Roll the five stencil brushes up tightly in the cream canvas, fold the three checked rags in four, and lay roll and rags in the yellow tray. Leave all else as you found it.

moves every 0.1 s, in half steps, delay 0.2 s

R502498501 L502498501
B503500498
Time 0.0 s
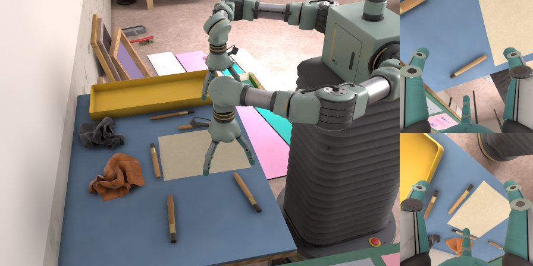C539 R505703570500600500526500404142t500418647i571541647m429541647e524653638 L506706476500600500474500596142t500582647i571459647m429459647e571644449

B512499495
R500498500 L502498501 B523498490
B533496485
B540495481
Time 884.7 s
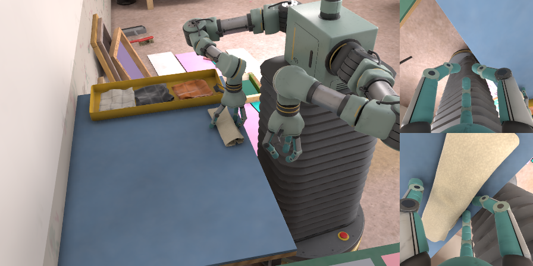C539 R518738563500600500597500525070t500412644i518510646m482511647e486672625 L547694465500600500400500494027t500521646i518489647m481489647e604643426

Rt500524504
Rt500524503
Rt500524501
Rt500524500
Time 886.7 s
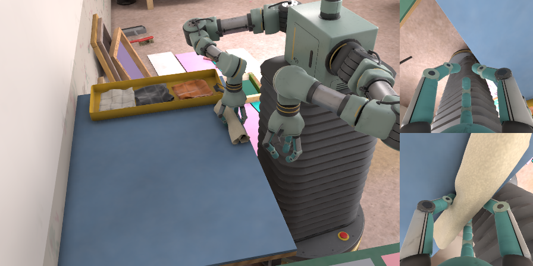C539 R518738563499600500597501525032t500470649i517510646m483513647e486671625 L547694465500600500400500494027t500521646i518489647m481489647e604643426

hold
hold
hold
R503498504
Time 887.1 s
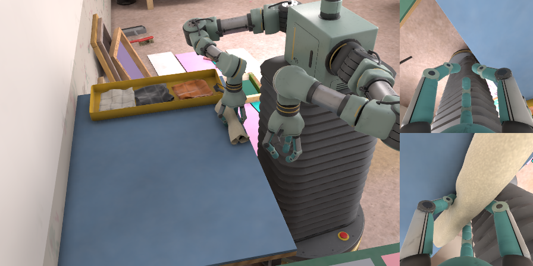C539 R518738563500600500597500525028t500471649i517509646m485510646e486671625 L547694465500600500400500494027t500521646i518489647m481489647e604643426

hold
Ri502502500m497501501
R502498501t500518494i504503501
R502496501t500518493i506503500
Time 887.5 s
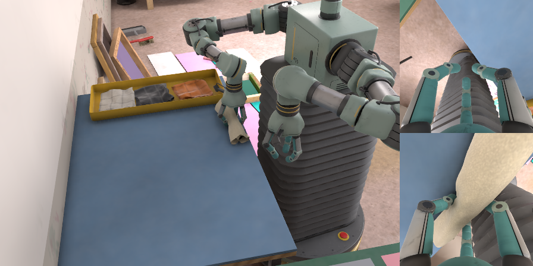C539 R518738563500600500597500525028t500471649i516509646m485510646e486671625 L547694465500600500400500494027t500521646i518489647m481489647e604643426

Rt500516494i507498501
Rt500514494i505494500
Rt500513494i500495500
Rt500515493i497495500
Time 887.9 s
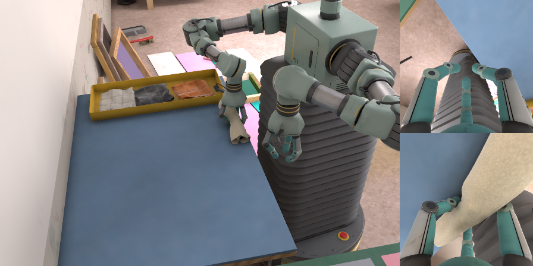C539 R518738563500600500597500525030t500480646i520515647m482515647e486671624 L547694465500600500400500494027t500521646i518489647m481489647e604643426

Rt500516492i495491499
Rt500516492i496489499
Rt500516491i496487497
Rt500517491i495486496
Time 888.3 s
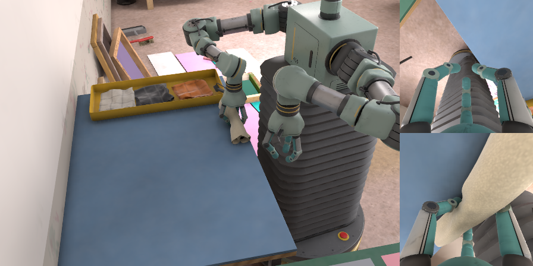C539 R518737563500600500597500525028t500482646i519514648m482515647e486671624 L547694465500600500400500494027t500521646i518489647m481489647e604643426

Ri494486495m500495499
Rt500517491i495486495m500493499
Rm500494499
Ri496487495
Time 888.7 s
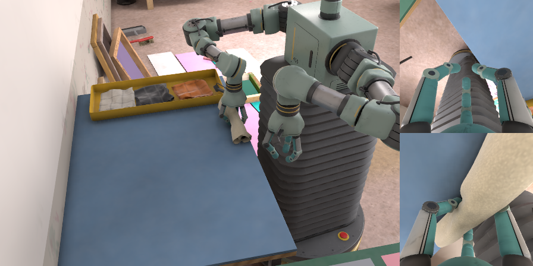C539 R518737563500600500597500525026t500483645i518512647m482516647e486671624 L547694465500600500400500494027t500521646i518489647m481489647e604643426

hold
hold
hold
hold
hold
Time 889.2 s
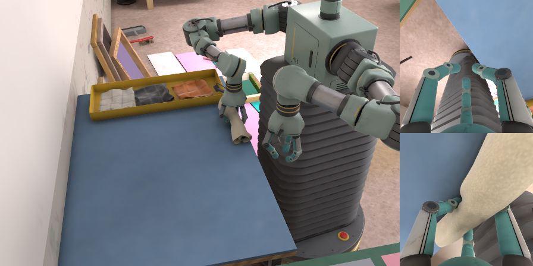C539 R518737563500600500597500525026t500483645i518511647m482516647e486671624 L547694465500600500400500494027t500521646i518489647m481489647e604643426

hold
hold
R501498503
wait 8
Rt500506499i500499500
Rt500508500i501498500
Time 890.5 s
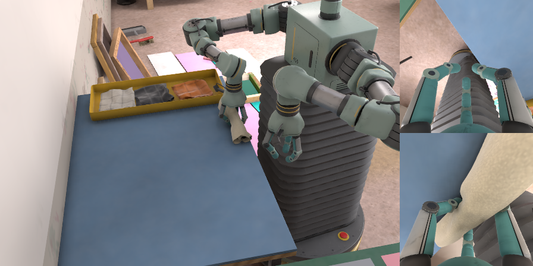C539 R518738563500600500597500525025t500483645i518511647m482516647e486671625 L547694465500600500400500494027t500521646i518489647m481489647e604643426

Ri501497500
Ri501497500
Rt500509498
hold
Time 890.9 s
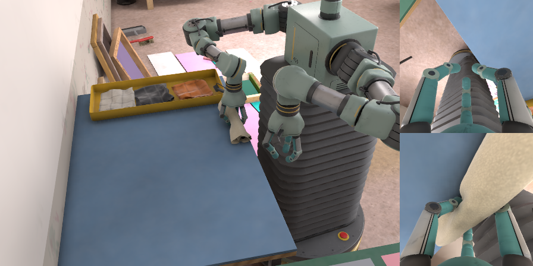C539 R518738563500600500597500525026t500482648i518513647m482515647e486671625 L547694465500600500400500494027t500521646i518489647m481489647e604643426

Rt500508499i501497500
hold
hold
Rt500508498
